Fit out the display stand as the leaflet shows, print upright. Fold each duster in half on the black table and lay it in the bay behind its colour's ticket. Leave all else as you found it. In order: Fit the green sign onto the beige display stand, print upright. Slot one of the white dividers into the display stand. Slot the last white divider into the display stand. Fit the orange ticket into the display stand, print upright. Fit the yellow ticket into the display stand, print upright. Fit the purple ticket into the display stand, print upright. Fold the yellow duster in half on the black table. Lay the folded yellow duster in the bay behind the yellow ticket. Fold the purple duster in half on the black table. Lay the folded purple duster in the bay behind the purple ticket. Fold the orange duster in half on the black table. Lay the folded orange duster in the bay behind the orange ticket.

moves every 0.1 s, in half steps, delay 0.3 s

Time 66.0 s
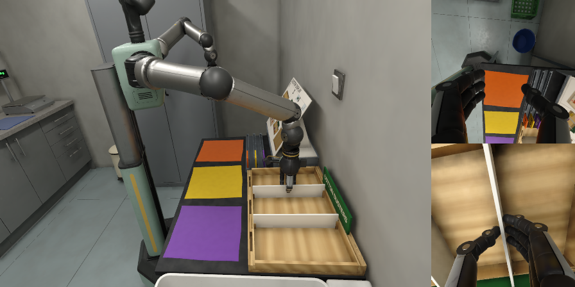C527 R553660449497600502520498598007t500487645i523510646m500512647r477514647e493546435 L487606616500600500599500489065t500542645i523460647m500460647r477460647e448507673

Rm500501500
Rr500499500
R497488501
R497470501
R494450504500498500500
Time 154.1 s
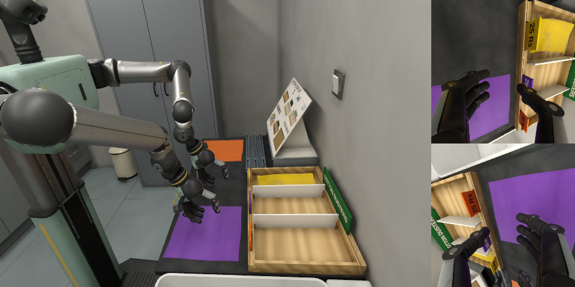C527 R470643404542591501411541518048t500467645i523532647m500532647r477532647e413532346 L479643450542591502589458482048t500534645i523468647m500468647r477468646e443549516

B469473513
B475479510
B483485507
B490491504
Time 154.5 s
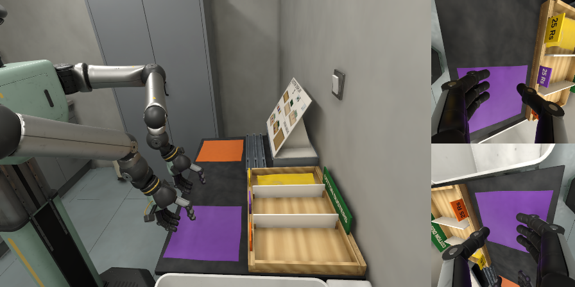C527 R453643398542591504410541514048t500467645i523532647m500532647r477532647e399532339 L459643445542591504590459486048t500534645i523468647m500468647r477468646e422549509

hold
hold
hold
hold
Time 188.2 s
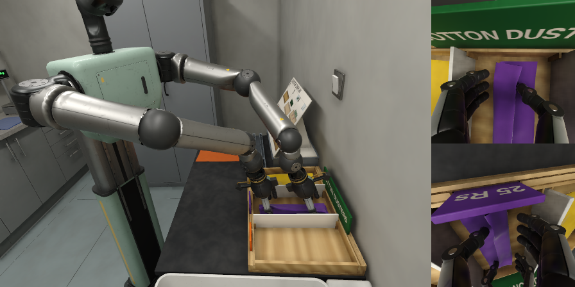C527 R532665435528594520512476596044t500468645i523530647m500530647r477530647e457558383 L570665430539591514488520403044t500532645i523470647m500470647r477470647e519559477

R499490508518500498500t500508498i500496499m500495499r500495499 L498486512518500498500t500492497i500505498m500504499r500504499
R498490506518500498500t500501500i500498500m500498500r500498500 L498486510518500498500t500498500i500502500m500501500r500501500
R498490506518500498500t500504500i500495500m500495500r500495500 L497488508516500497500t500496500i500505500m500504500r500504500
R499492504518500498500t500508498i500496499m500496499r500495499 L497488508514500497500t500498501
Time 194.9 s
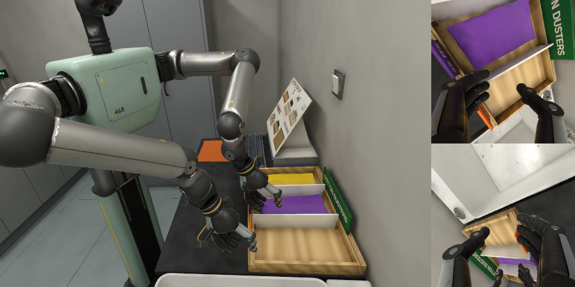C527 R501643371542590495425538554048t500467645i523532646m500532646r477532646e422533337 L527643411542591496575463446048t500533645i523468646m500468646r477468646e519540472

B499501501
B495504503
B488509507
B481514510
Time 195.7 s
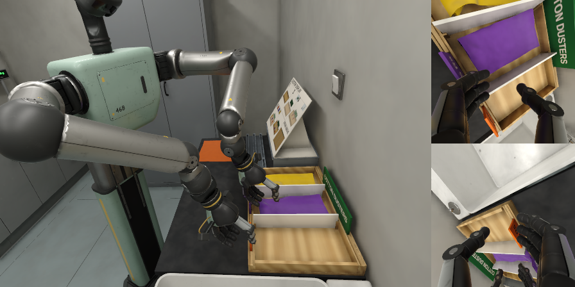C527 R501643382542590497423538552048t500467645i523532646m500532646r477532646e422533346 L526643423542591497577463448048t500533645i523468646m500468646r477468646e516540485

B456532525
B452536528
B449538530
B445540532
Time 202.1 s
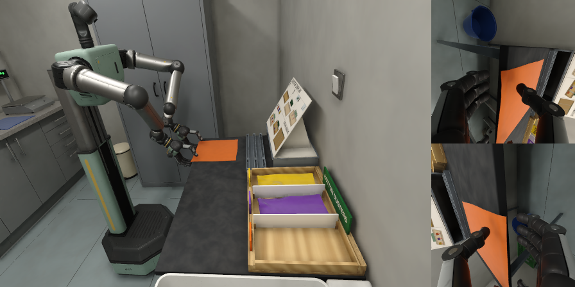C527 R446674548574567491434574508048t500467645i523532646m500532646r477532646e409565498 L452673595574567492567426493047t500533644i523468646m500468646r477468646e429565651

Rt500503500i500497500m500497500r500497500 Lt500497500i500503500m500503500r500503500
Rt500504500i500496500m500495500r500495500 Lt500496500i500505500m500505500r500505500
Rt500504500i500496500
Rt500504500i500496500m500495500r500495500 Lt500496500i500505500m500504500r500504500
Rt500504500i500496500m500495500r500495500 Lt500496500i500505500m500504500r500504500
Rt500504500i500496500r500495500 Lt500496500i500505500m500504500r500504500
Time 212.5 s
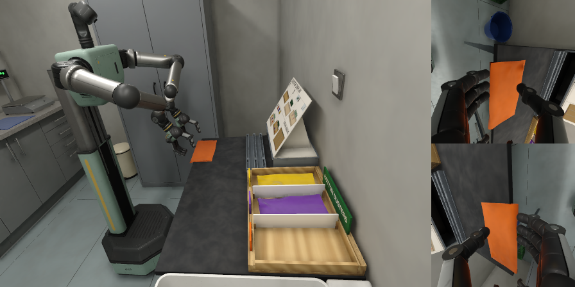C527 R443657548554584494417555509048t500467645i523532646m500532647r477532647e405560485 L448657595554584494584446491048t500534645i523468647m500468647r477468647e428559663

R494526506500500489500 L494520500500500489500
R487548512499500480500 L490538498498500482500
R486564514498500471500e511528540 L488554498499502474500
R494564511497500473500e521514559 L494558500499502474500
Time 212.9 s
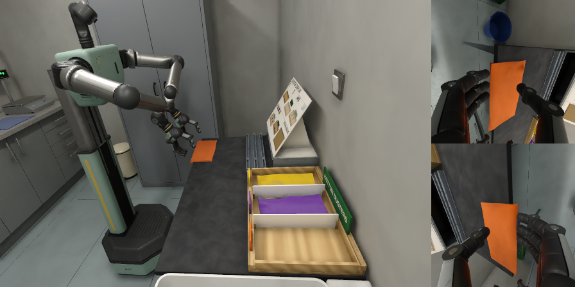C527 R443660549557582494419557509048t500467645i523532646m500532647r477532647e404563486 L448659595557582494582443491048t500534645i523468647m500468647r477468647e428561663

R513548505497500478500 L508550501498500476500
R528530499499500485500 L522534499498500482500
R533512497499500491500 L527518497497502490500
R524504498499500496500 L520508497498500495500
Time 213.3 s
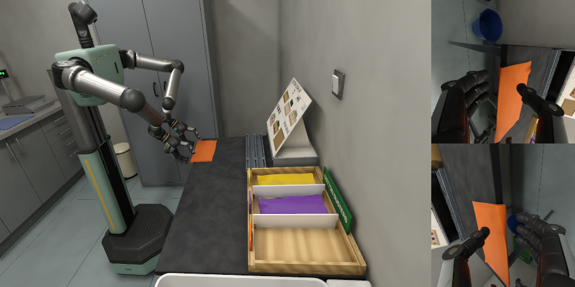C527 R443673551571570492431572508048t500467645i523532646m500532647r477532647e408567497 L448671595571570493570429492048t500534645i523468647m500468647r477468647e428566654

hold
R500498500
hold
Rt500501500m500499500 Lt500499500i500501500m500501500
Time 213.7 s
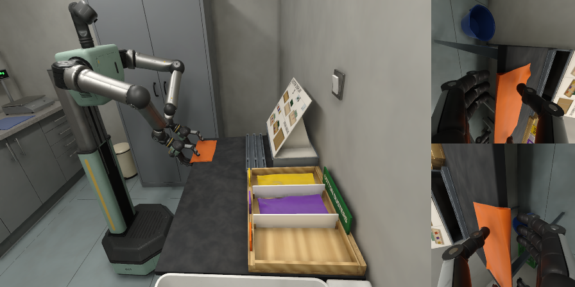C527 R448675551574567491434575508048t500467645i523532646m500532647r477532647e410566501 L453674594574567492566426493048t500534645i523468647m500468647r477468647e429565649

R496496499t500504500i500496500m500496500r500496500 L500498500t500496500i500504500m500504500r500504500
R496494501t500505500i500495500m500495500r500495500 L498496499t500495500i500505500m500505500r500505500
R496492501t500505500i500495500m500495500r500495500 L496494499t500495500i500505500m500505500r500505500
R496490501t500505500i500495500m500495500r500495500 L496494501t500494500i500505500m500505500r500505500
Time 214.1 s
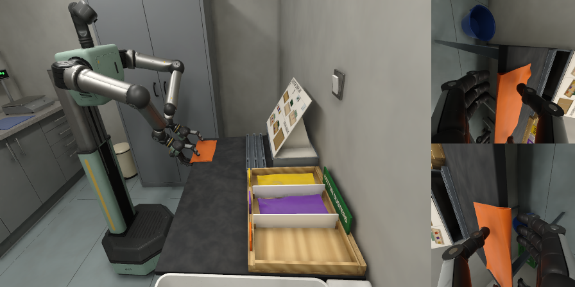C527 R448675551574567491434574508046t500467645i523532646m500531647r477531647e410566501 L453673594574567492566426493046t500533645i523469647m500469647r477469647e429564649

R496490501t500505500i500495500m500495500r500495500 L497494501t500494500i500505500m500505500r500505500
R495490502t500505500i500495500m500495500r500495500 L498494499t500494500i500505500m500505500r500505500
R496492501t500505500i500495500m500495500r500495500 L496494499t500494500i500505500m500505500r500505500
R496496501t500505500i500495500m500495500r500495500 L496496501t500494500i500505500m500505500r500505500
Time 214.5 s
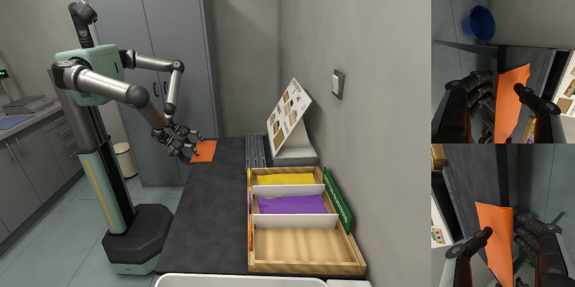C527 R447673551574567491434574508034t500473645i523525646m500525647r477525647e409566499 L452673595574567492566426493033t500527645i523475647m500476647r477475647e429564650

R496498501t500505500i500495500m500495500r500495500 Lt500494500i500505500m500505500r500505500
R496498501t500505500i500495500m500495500r500495500 Lt500494500i500505500m500505500r500505500
R496500501t500505500i500495500m500495500r500495500 Lt500494500i500505500m500505500r500505500
R494500500t500505500i500495500m500495500r500495500 L497500501t500494500i500506500m500505500r500505500
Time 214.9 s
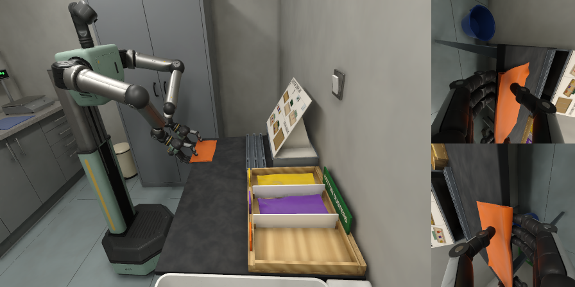C527 R447672551574567491434574508023t500479645i523520646m500519647r477519647e409566499 L452672594574567492567426493021t500520645i523481647m500481647r477481647e429564650

R494500500t500505500i500495500m500495500r500495500 Lt500494500i500506500m500505500r500505500
R496502501t500505500i500495500m500495500r500495500 L496500501t500494500i500506500m500505500r500505500
R496502501t500505500i500495500m500495500r500495500 L496500499t500494500i500506500m500506500r500505500
R496502501t500505500i500495500m500494500r500495500 Lt500493499i500506500m500507499r500505500
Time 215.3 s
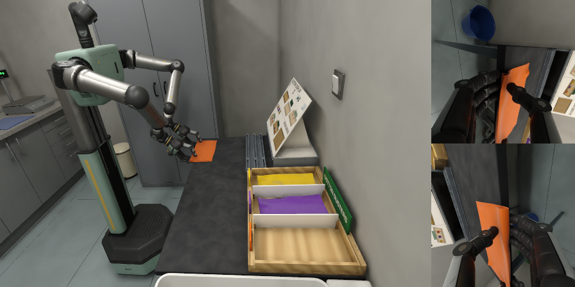C527 R446673551574567491434575508012t500484645i523514647m500513647r477513647e409566499 L452672595574567492566426493010t500514645i523487647m500486647r477487647e429564650

R496500501t500505500i500495500m500494500r500494500 L496500501t500498499i500506500m500508499r500506500
Rt500505500i500495500m500494500r500494500 Li500506500m500504499r500506500
Ri500495500m500493499r500494500 L498500499i500506500m500501499r500506500
R497500503t500502499i500495500m500492499r500494500 L499498497r500506499
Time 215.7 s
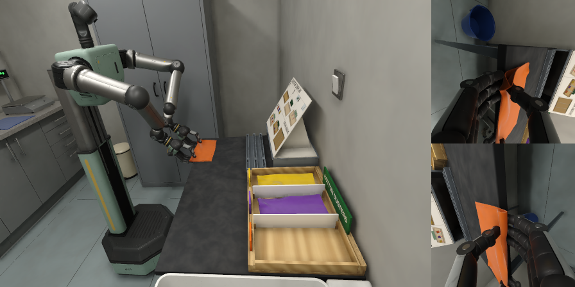C527 R446673551574567491434575508003t500488646i523508647m500509648r477508647e409566499 L452672594574567492566426493004t500512646i523494647m500490648r477492647e429564650

Ri500495500m500492498 Lt500492497i500503498m500505498r500503498
R499498504t500510496i500498499m500493497r500496498 L499496496m500506498
R501494504t500516493i500496497m500491495r500495496 L499494496t500492497
R499490504t500520492i500495497m500489495r500494496 L499490496t500492497
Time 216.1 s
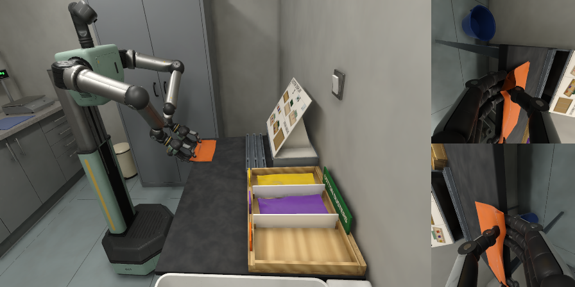C527 R446673551574567491434575508002t500487647i523503647m500506649r477502648e409567499 L451672594574567492567426493003t500512646i523497648m500492647r477498647e429565650

R499486504t500517493i500497498m500489495 L499486497
R497484501t500514494m500490495r500498499 L499482497
R497486501m500488495r500499500 L498486499
Rt500514493r500498499 Lt500492497i500502499m500506498r500502499
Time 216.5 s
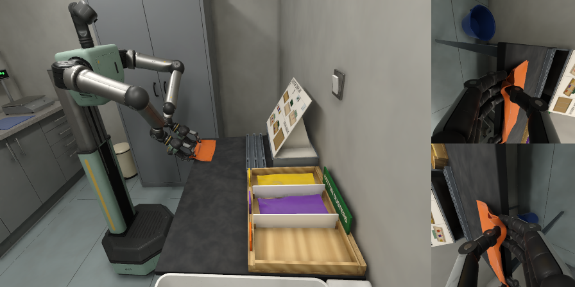C527 R446672552574567491434574508000t500491646i523498644m500508649r477498644e409567498 L452671593574567492567426493001t500510645i523498646m500492647r477497646e429565651

Rm500487495
Rt500515493i500499500m500486495 Lt500491496i500502499m500507498
Rr500498499 Lt500490496i500503499r500503499
R500490500501500503500 L498490499501500503500t500489495m500508497
R504476499501498509500 L498476499501500509500i500503499m500509497
R504458499501500515500 L503460499501500515500t500488494r500504498
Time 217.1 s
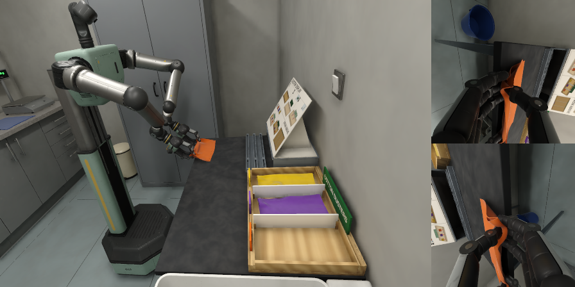C527 R446670552574567491434574508000t500491645i523498644m500509649r477497644e408567497 L452669593574567492566426493001t500510645i523500645m500492647r477498646e429565652

R500442500504502523500 L505444498505502521500t500487494i500503499m500510496
R496432501509506527500e475510463 L507434498508508524500r500504498e499472532
R491426501511512528500e494496487 L507430498510510525500t500486493r500504498
R489426502512514530500m500485494e511468500 L511428498512512526500
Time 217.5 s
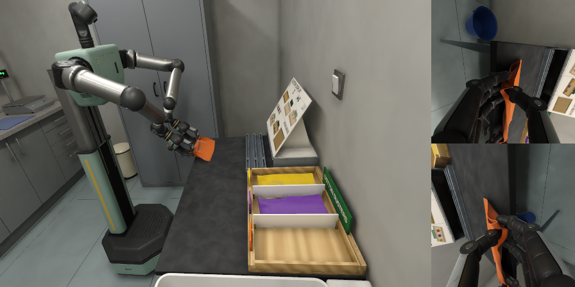C527 R446664552568573492427568508000t500492645i523497644m500509649r477497644e404567488 L452663593568573492572432492000t500509645i523502645m500491648r477499645e427564661

R488428504512516530500e524434509 L511430498515514524500i500502499m500511496
R490428511511520528500e533414521 L516430502515518523500
R491434520513524524500e530414528 L523436508516522521500
R493446531512526519500e527420536 L531446515515524516500
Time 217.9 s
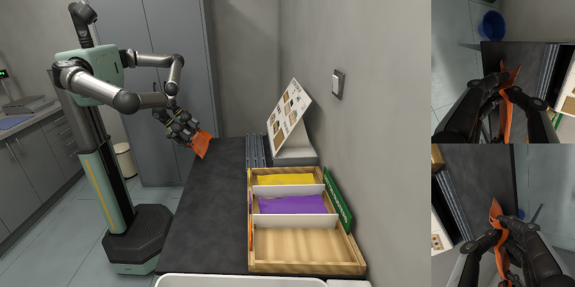C527 R445649553550586495416550520000t500492645i523497644m500509649r477497644e405561486 L454649593553585493583447480000t500508645i523503644m500490648r477499645e429552663

R498452542513530516500e527422544 L541454521515528512500
R503460546513532511500e522432551 L544462525514530507500
R504462548512532509500e518434556 L545462523512532507500
R504462548512532509500e514438556 L544460520512532507500
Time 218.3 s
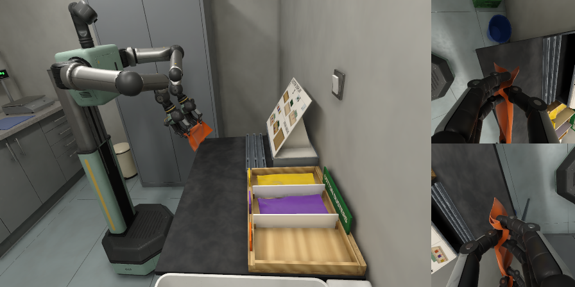C527 R443636558535594496415534540000t500492645i523497644m500509649r477497644e411543493 L460636595540592496584462460000t500508644i523504644m500490648r477500645e430541666

R503460550511532510500e509440557 L544460520512532507500m500512495
R505462551511532510500e506444560 L542462519512530507500
R507460551510532508500e504456559 L541462517512532507500
R508464550508532507500e502464554 L537464516512532507500
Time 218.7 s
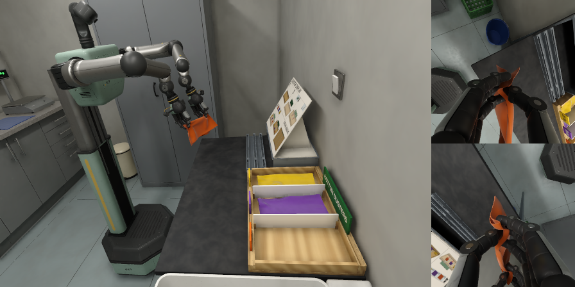C527 R444628568528596497425524562000t500492645i523497644m500509649r477497644e414529505 L470628600534594496573471438000t500507644i523504644m500490648r477500645e428535669

R507466545508528507500e500472547 L534466512511528506500
R506472536506522506500e500484536 L526472510508522503500
R504480525504516506500e499490525 L515480505506516502500
R501488515503510503500e498488516 L508486503504510501500
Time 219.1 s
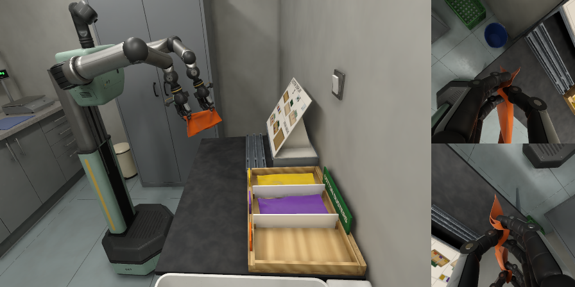C527 R446620579521598497442515580000t500492645i523497644m500509649r477497644e415520517 L479620604528596497557481420000t500507644i523504644m500490648r477500645e428529668

Re500496506
R496498499
hold
L499498497
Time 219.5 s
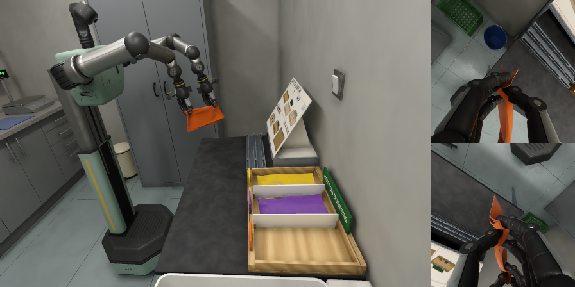C527 R447617585517598498450511586000t500492645i523497644m500509649r477497644e414518521 L482617605526597497549484414000t500507644i523504644m500490648r477500644e428527668

hold
hold
hold
L496498499
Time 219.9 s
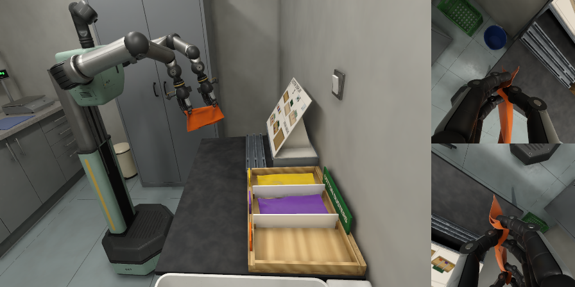C527 R447617584517598498450511586000t500492645i523497644m500509649r477497644e414518521 L482617605526597497549484414000t500507644i523504644m500490648r477500644e428527667

R498498495 L497498497
L497498497
hold
hold
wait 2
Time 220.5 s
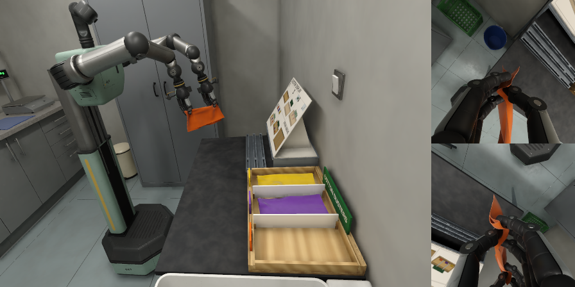C527 R448617584517598498449510586000t500492645i523497644m500509649r477497644e414518520 L482617605526597497549484414000t500507644i523504644m500490648r477500644e428527667

B502499499
B506496496
B511492492
B515489488
B520486484
B525483480
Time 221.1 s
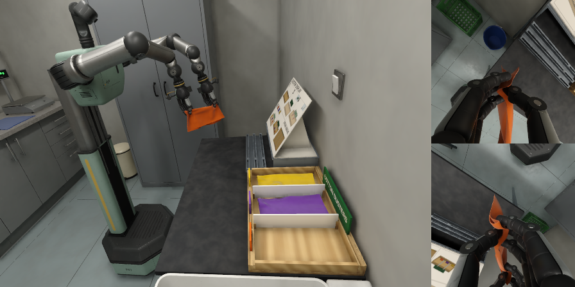C527 R448617582517598498450511586000t500492645i523497644m500509649r477497644e416518517 L484617603526596497548484414000t500507644i523504644m500490648r477500644e431527664

B530479477
B533476475
B536474472
B540471468
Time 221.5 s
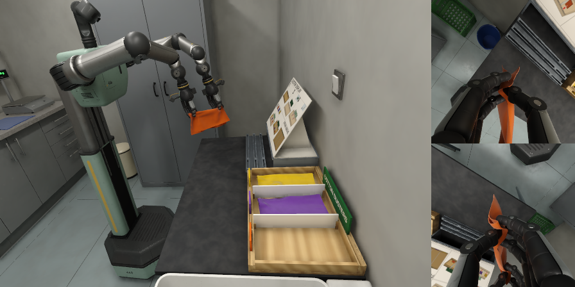C527 R457617567517598497455511589000t500492645i523497644m500509649r477497644e421518503 L493617586526597496544484411000t500507644i523504644m500490648r477500644e445527648

B543469466
B546467465
B549465463
B549464461
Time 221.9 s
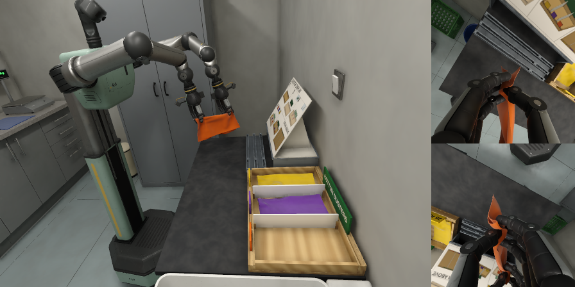C527 R469617541517598495463511592000t500492645i523497644m500509649r477497644e428518480 L507617557525597493536484408000t500507644i523504644m500490648r477500644e465527622

B550463460
B551462460
B552462460
B552462459
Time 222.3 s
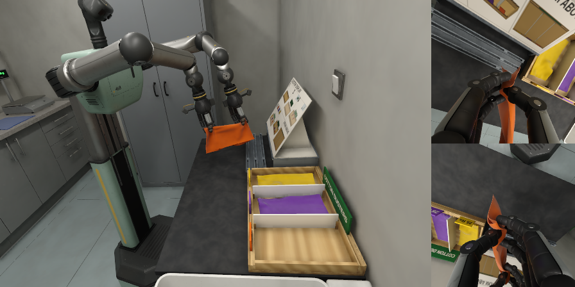C527 R482617506516599494474511596000t500492645i523497644m500509649r477497644e433518449 L521617517524597491525484404000t500507644i523504644m500490648r477500644e487527586

Rt500514493 B552462459
B551462460
B549464462
B547466463
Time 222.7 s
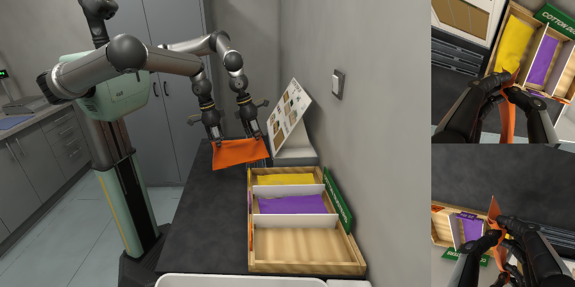C527 R490617467515598492486511598000t500492645i523497644m500509649r477497644e435518416 L530617473523597488513484402000t500507644i523504644m500490648r477500644e506527546

B545468464
B543469466
B539471470
B535474473
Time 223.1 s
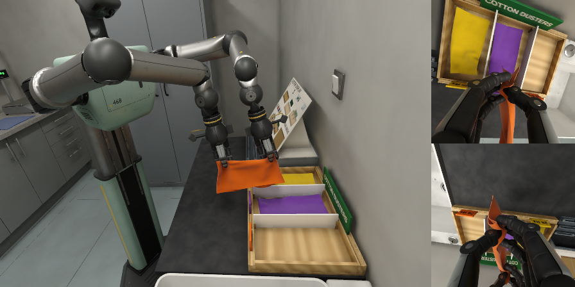C527 R494617429514599490497510599000t500492645i523497644m500509649r477497644e434518386 L534617431521597485502485401000t500507644i523504644m500490648r477500644e518527507

B533477474
B529480477
B524483481
B520486485
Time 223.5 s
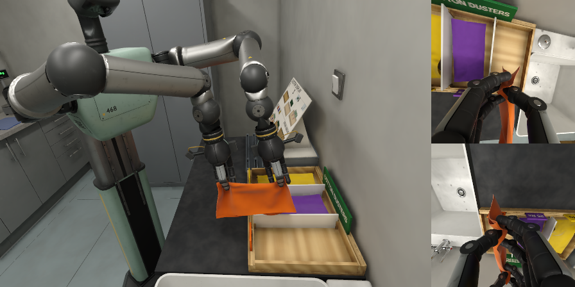C527 R494617403513599489505510599000t500492645i523497644m500509649r477497644e431518369 L534617401520597484494485401000t500507644i523504644m500489648r477500644e523527484

B515490489
B510493492
B506496495
hold
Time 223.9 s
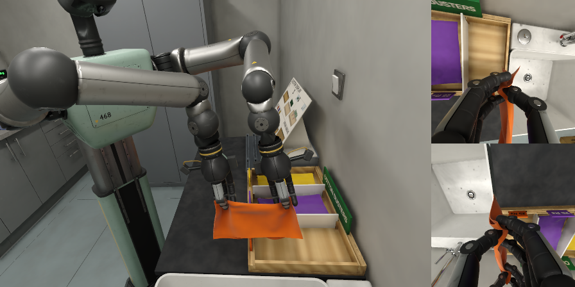C527 R492617382513599488511510599000t500492645i523497644m500509649r477497644e427518351 L532617378519597483487485402000t500507644i523504644m500489648r477500644e527527460

hold
hold
hold
hold
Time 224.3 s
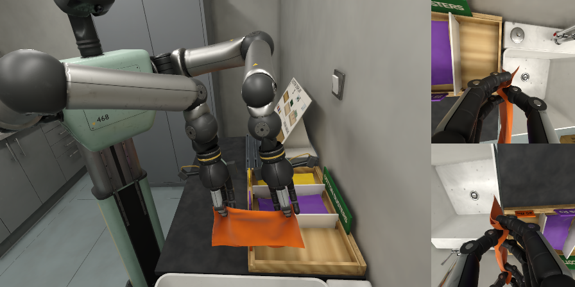C527 R491617379513598488513510599000t500492645i523497644m500509649r477497644e426518349 L532617374519597482486485402000t500507644i523504644m500489648r477500644e527527457

hold
hold
hold
hold
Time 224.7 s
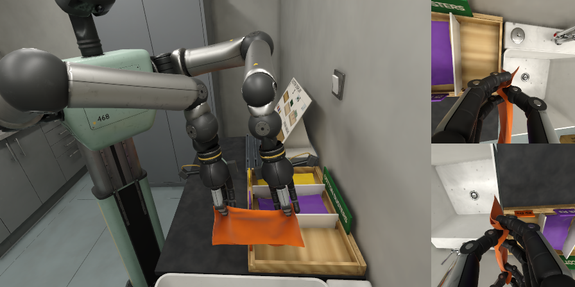C527 R492617379512598488513511599000t500492645i523497644m500509649r477497644e427518349 L532617374519597482486484402000t500507644i523504644m500489648r477500644e527527457

hold
hold
hold
R513500498503500499500 L515500501503500497500
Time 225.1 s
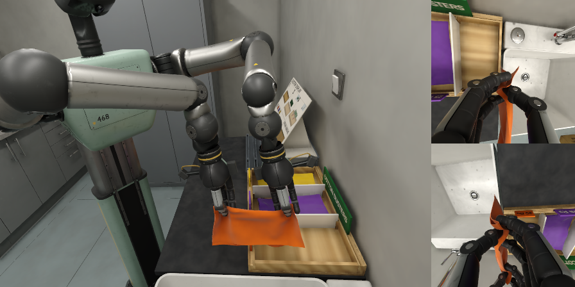C527 R492617379512598488513511599000t500492645i523497644m500509649r477497644e427518349 L532617374519597482486484402000t500507644i523504644m500489648r477500644e527527457

R534502500503500497500 L534500500504498495500
R558504500506498496500 L559502500507498492500
R577504500506498494500 L578506501509498488500
R587506500509498493500 L589508501509496486500
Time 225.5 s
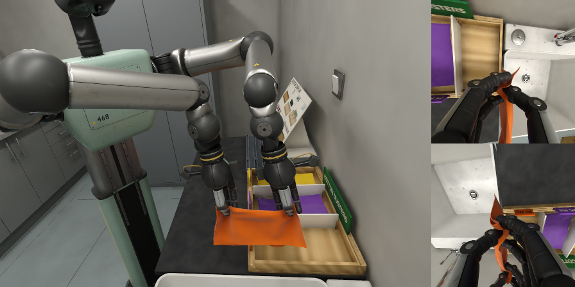C527 R495617379513599489513509599000t500492645i523497644m500509649r477497644e428519350 L536617374521596484486486402000t500507644i523504644m500489648r477500644e527527456

R590512499510498491500r500498499 L594510500512496485500
R579534495506500489500 L582532498510498484500
R562558493504500489500 L566558494507498486500
R538580490502500490500 L539580491504498489500
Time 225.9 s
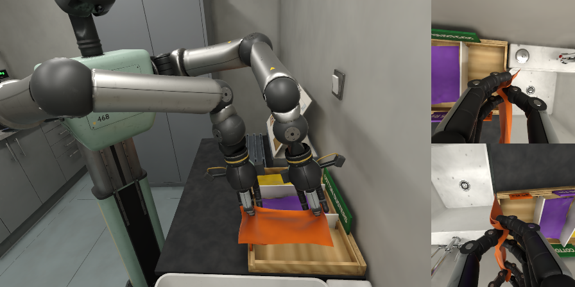C527 R515620379518598496511502599000t500492645i523497644m500509649r477497644e435524357 L555620374529595492488495401000t500507644i523504644m500489648r477500644e524528449

R518594492501500492500 L518590492503498492500
R506594513507500492500e508568507 L508590514509500493500
R503588539515502493500e503568510 L505586538517502494500
R500576559521502495500e502562513 L505572555521502495500
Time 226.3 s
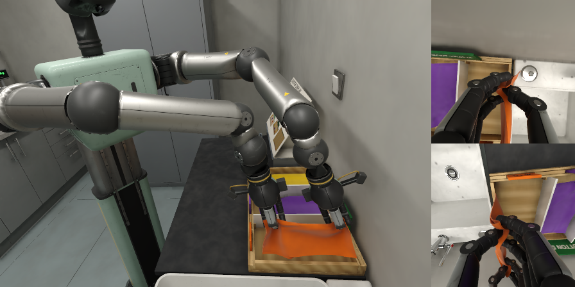C527 R525636377524597498511499599000t500492645i523497644m500509649r477497645e440537363 L566636372536593496489500401000t500506644i523504644m500489648r477500644e520539440

R499568572525502496500e503564516 L506564566523502496500e481560482
R499556566523502496500 L509552563522502497500
R496550558520502497500 L505548557520502497500
R496534541516502497500 L503532537516500497500
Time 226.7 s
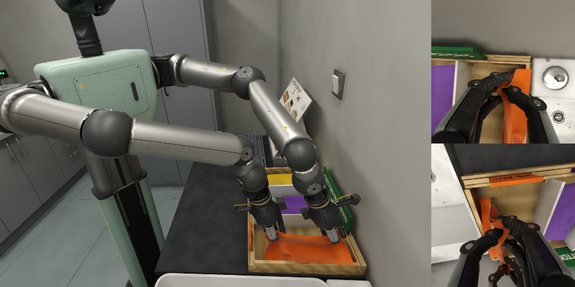C527 R527653388527596511512485598000t500492645i523497644m500509649r477498645e441550365 L568653383539592509488515402000t500506644i523504644m500489648r477500644e517550437

R494524528513502498500 L501522526511500498500
R493512514 L500506513
L497500508503500499500
Lt500489495
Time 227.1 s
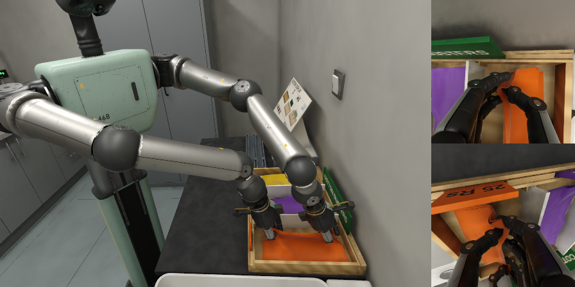C527 R528661398529593523513473595000t500492645i523497644m500509649r477499645e440559368 L570662392540589520487527405000t500506644i523504644m500489648r477500645e513558434

hold
Rm500485494 Lr500503499
Rt500509495i500504501m500490495r500501499 Lt500494497i500496501m500509496r500499500
R493496502t500498498i500513502m500500497r500511501 Lt500504500i500486502m500500498r500490501
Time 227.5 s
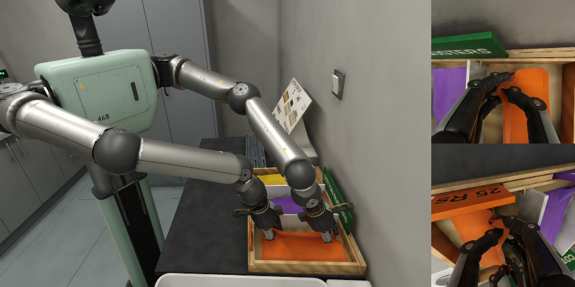C527 R527662399529593523513472595000t500492645i523497644m500509649r477499645e440560368 L570662393540589521487529405000t500506644i523504644m500489648r477500645e513559434

Rt500489500i500517502m500507498r500516501 Lt500512501i500480502m500494498r500484501
Rt500487500i500517502m500509498r500516501 Lt500514502i500482502m500493499r500484502
Rt500489501 Lt500512501i500488501r500490501
Rt500495501m500504500 Lt500506500
Rt500498500i500502500r500502500 Lt500502500m500499500r500499500
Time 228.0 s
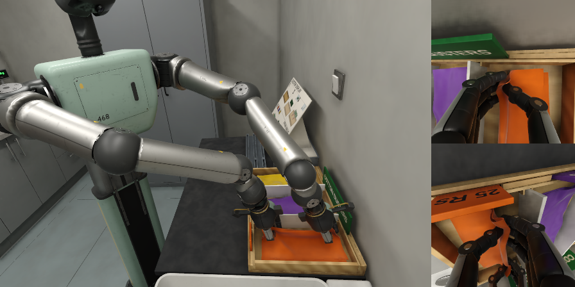C527 R527662399529593524513472595007t500488644i523510646m500512647r477510646e440560367 L570662393541589521487529405007t500512644i523490646m500487646r477489646e513559434

hold
hold
L497496503
L497494503
hold
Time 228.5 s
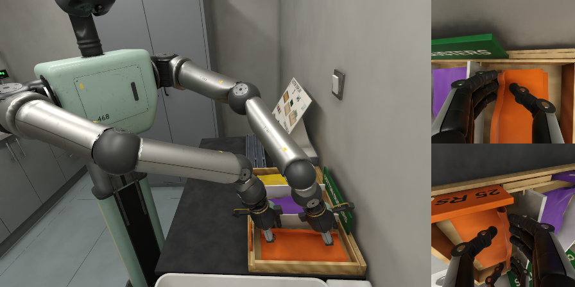C527 R527662399529593524513472595021t500480645i523518647m500518647r477518647e440559367 L570662393540589521487529405020t500520645i523482646m500482647r477482647e513559434

R497496501
hold
hold
hold
hold
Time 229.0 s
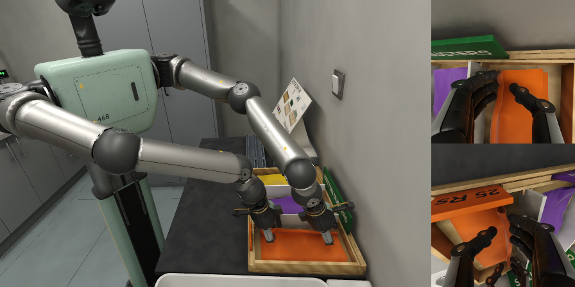C527 R527662399529593523513472595021t500480645i523518647m500518647r477518646e440559368 L570662393540589521487529405020t500520645i523482646m500482647r477482647e513558434

hold
L494496504
hold
hold
L496496501
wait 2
